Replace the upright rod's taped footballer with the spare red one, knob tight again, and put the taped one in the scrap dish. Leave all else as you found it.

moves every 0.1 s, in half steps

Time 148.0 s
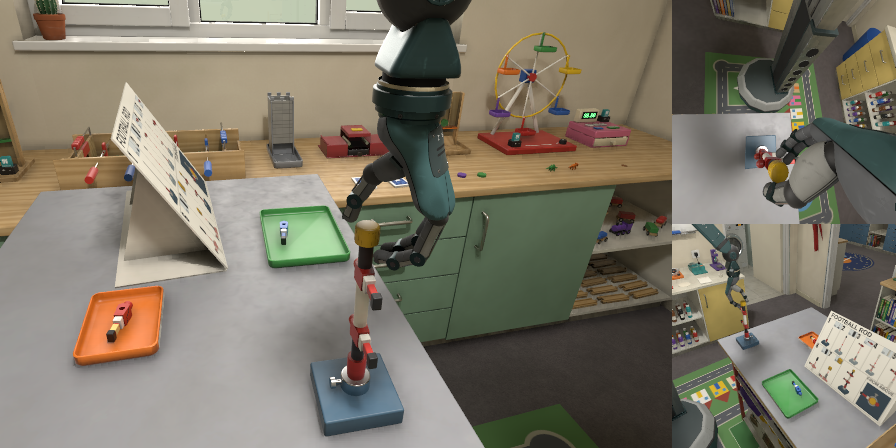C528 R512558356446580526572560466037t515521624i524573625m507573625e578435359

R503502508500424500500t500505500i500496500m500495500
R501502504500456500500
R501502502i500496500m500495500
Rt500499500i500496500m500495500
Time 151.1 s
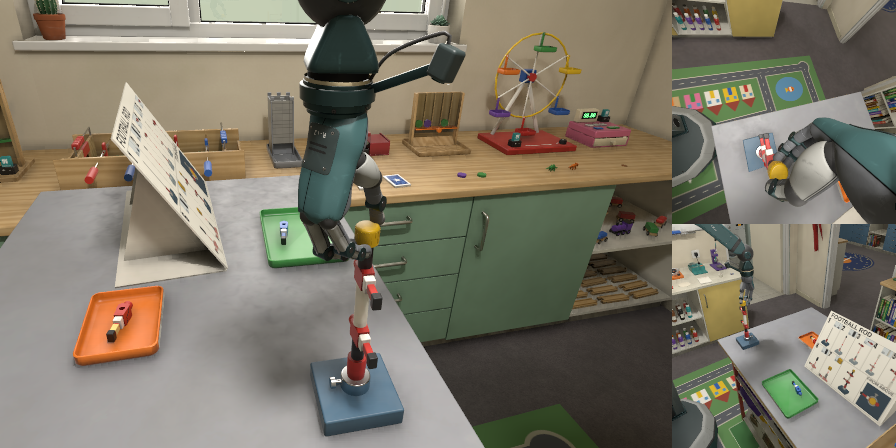C528 R510559356546580539439560448023t515526624i524563625m506564625e571446360

R496502512500620500500
R498502513500618500500
R500502513500618500500
R503502514500618500500
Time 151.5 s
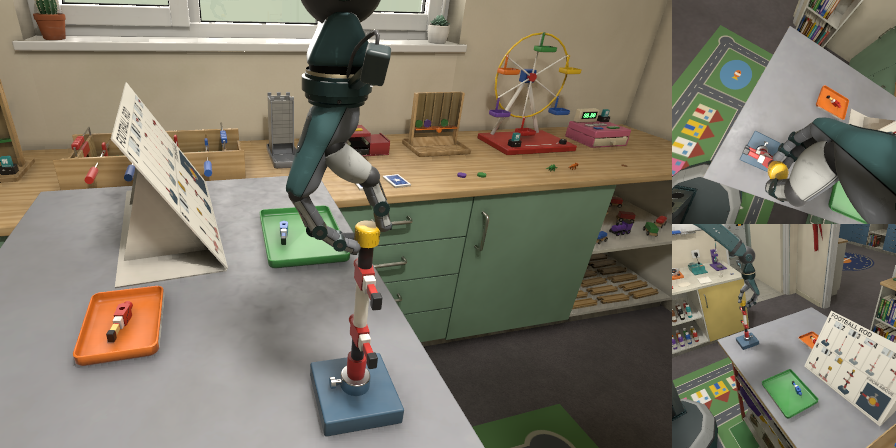C528 R510559357560580497420560504023t515526624i524563625m506564625e571446365

R507502513500616500500
R508502510500614500500
R512502509500614500500
R513500506500612500500
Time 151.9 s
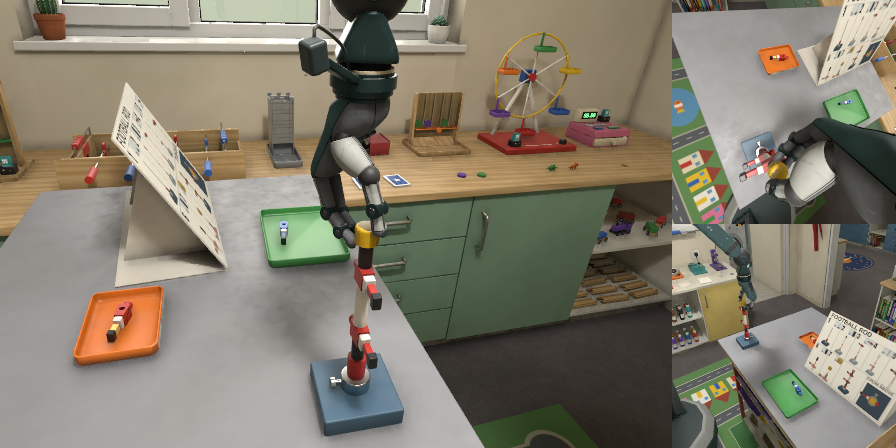C528 R510559357532580449457560567023t514526624i524563625m506564625e574441368

R514502504500610500500
R513502502500610500500
R514502497500608500500
R513502495500606500500
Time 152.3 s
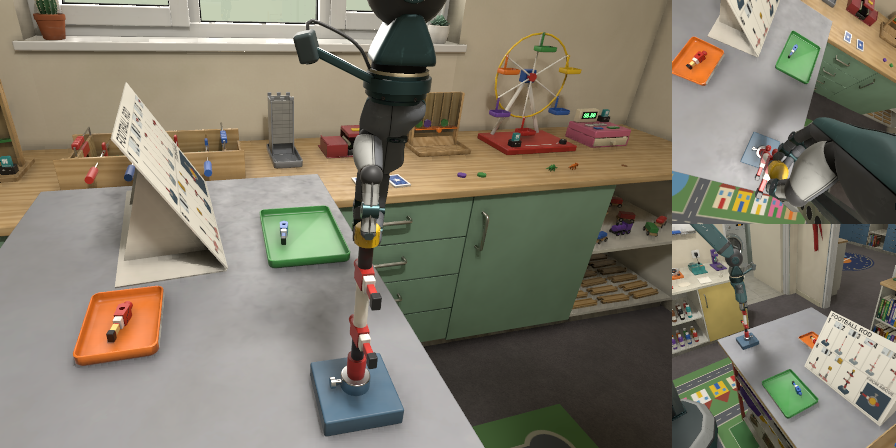C528 R511559358486580441518560578023t514526624i524563625m506564625e577436367

R511502494499604498500
R510500492499604498500t505522493
R509502490499602498500
R507502491500590500500
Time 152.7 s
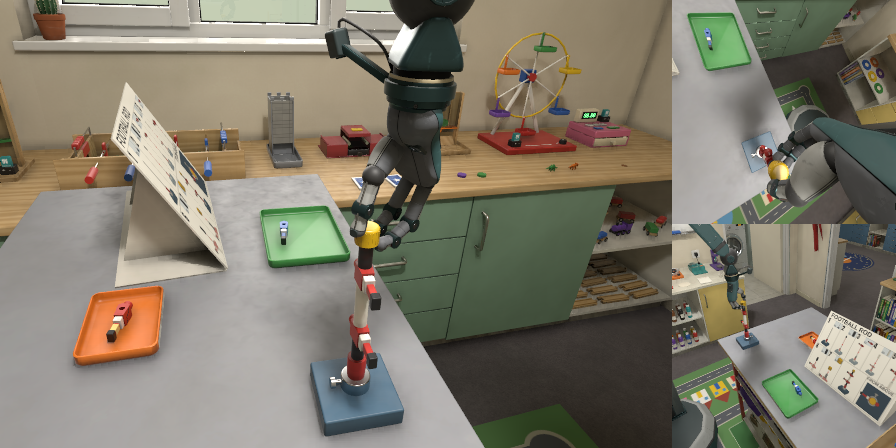C528 R512559357450580466566560545022t512526624i525563625m506564625e579434364

R506502492500574500500
R502502495499544498500t507522493m499486494
R501500497499516498500
hold
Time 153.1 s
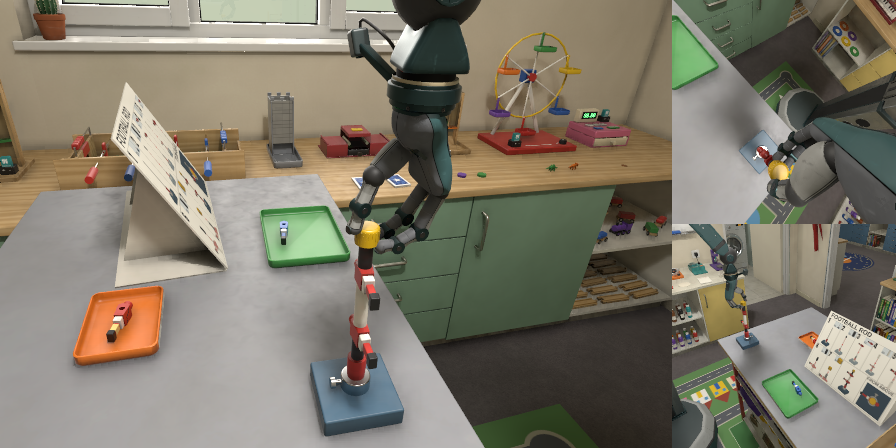C528 R512559357443580480576560526022t513527624i525564625m505564625e579434362

Rt508522493i497489496
Rt506517496i498492497m500490496
R500502500500502500500t502506499i499497499m500497499
Rt500499500i500501500m500501500
Rt500497500i500503500m500503500
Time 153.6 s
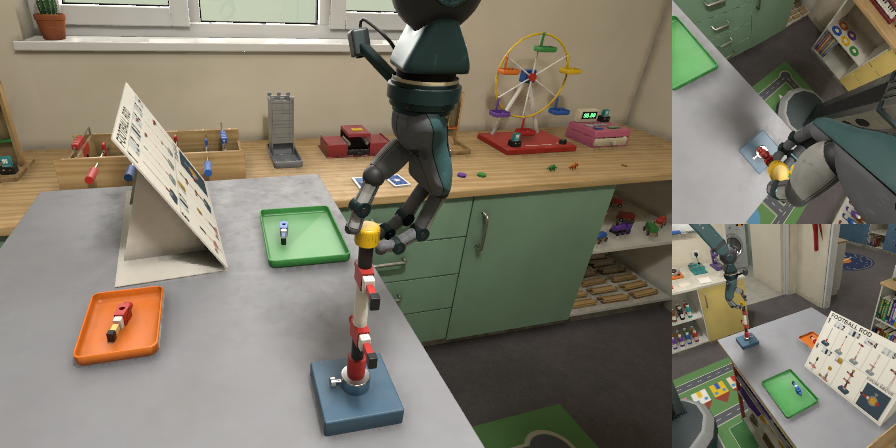C528 R512559357443580481576560526025t512525624i525565625m505565625e579434362

Rt500495500i500505500m500505500
Rt502491500i500512500m500511500
Rt502493500i499510500m501509500
Rt502497500i499506500
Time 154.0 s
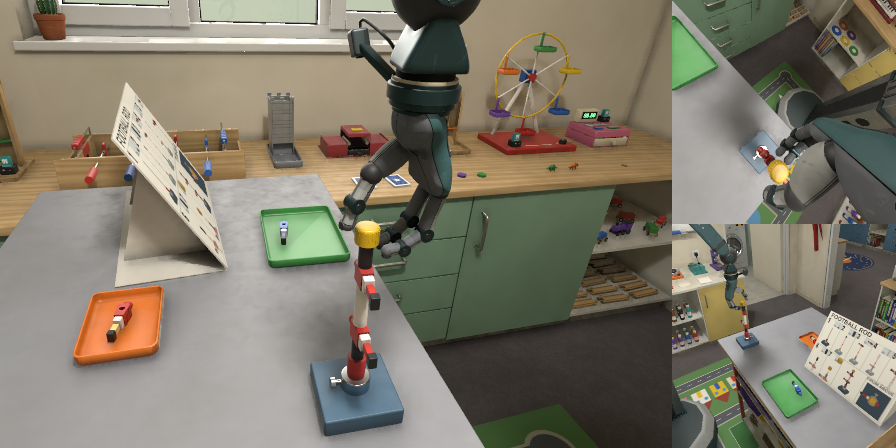C528 R512559357443580481576560525043t514517624i525576625m506575625e579434362

Ri499501500
hold
R502498499
R502476499
R502454499
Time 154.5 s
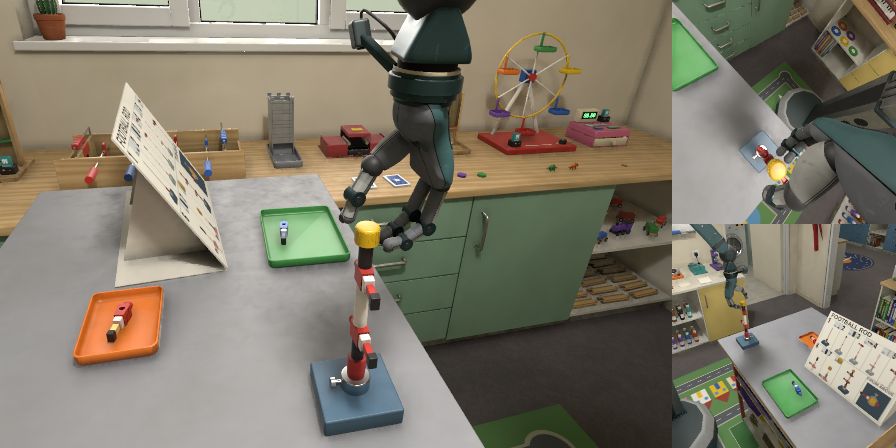C528 R512555357443580481576560525043t515518624i524576625m506576625e580432362

R504440501501498502500
R510436503499494504500
R527444505499486509500
R542456506499480515500
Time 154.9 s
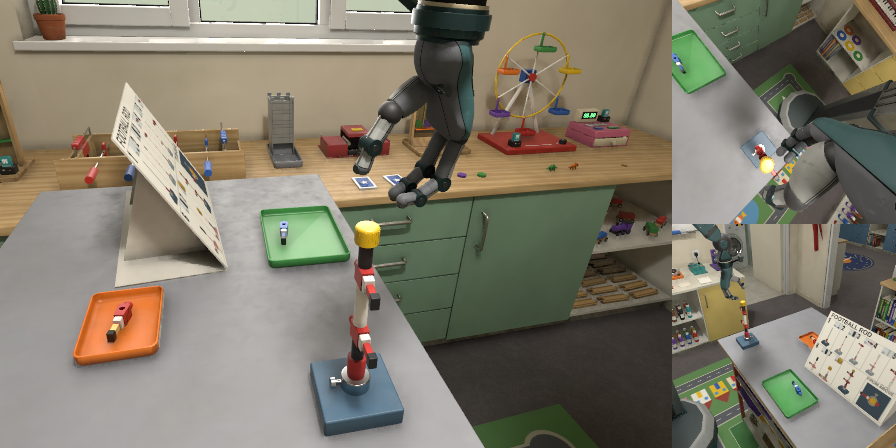C528 R516542357440577476571564530043t515518624i524576625m506576625e588423363

R553468507501476521500
R558476507502474523500
R558480509504474522500
R556482508504476522500
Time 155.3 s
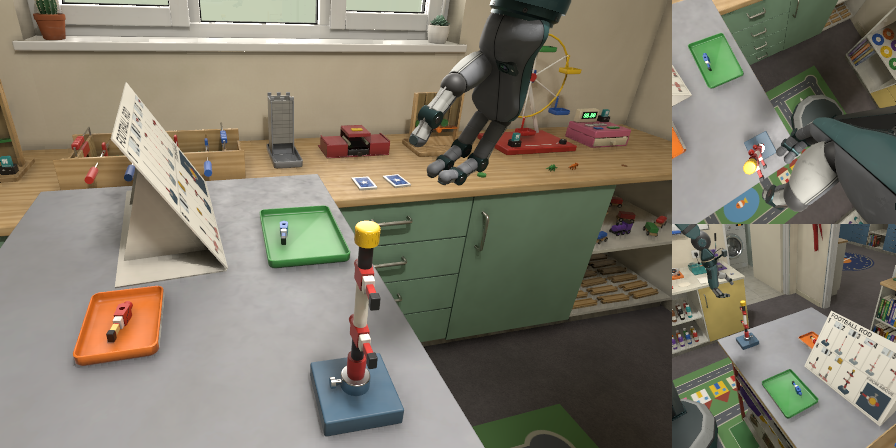C528 R526537358434568467555573541043t515518624i524576625m506576625e601413365

R556480508505476521500
R554480508507476521500
R547484507507478519500
R538488506505484515500
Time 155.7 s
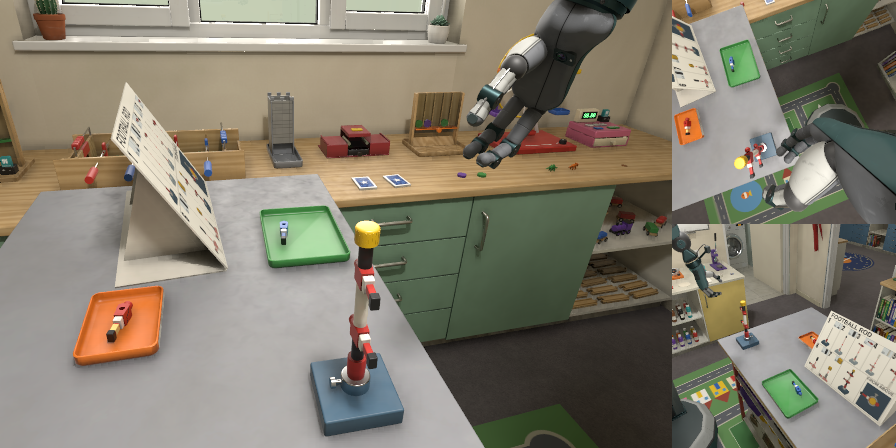C528 R538532360431558457533578553043t515518624i524576625m506576625e613406367

R522494503503492508500
hold
hold
hold
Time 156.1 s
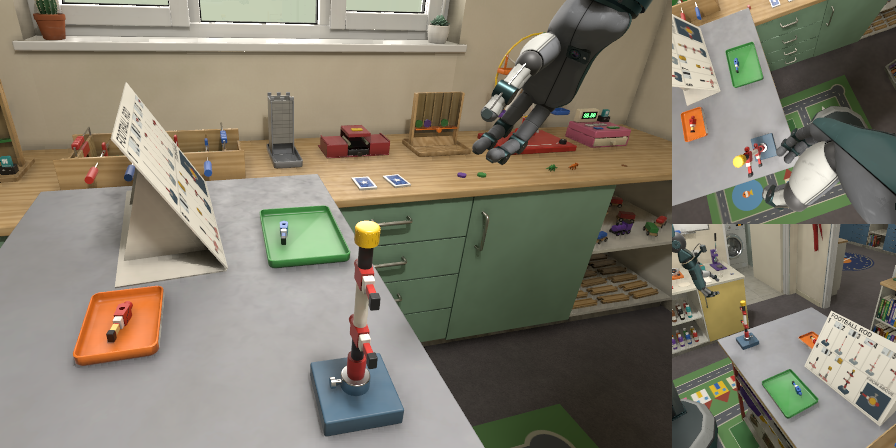C528 R539531360431557456530578554043t515518624i524576625m506576625e616405367

hold
hold
hold
hold
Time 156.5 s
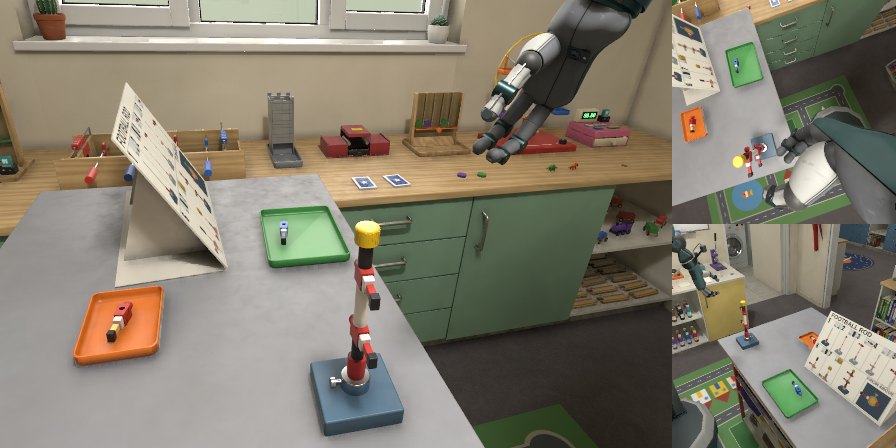C528 R539531360431557456530578554043t515518624i524576625m506576625e616405367

hold
hold
hold
hold
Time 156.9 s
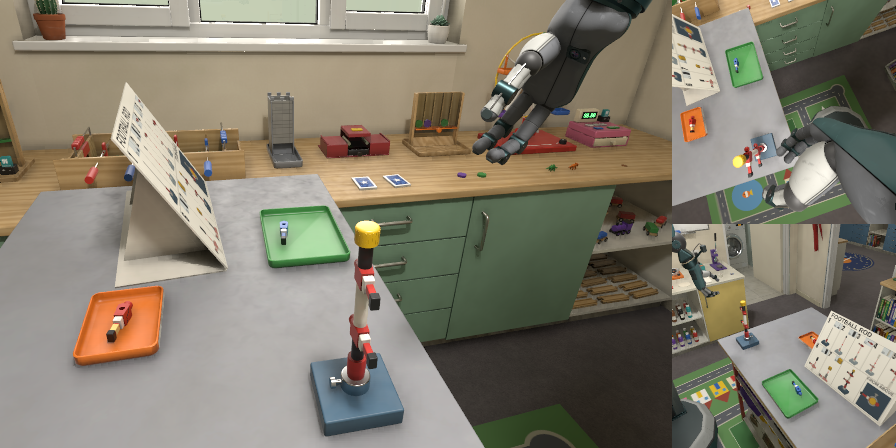C528 R539531360431557456530578554043t515518624i524576625m506576625e616405367

done
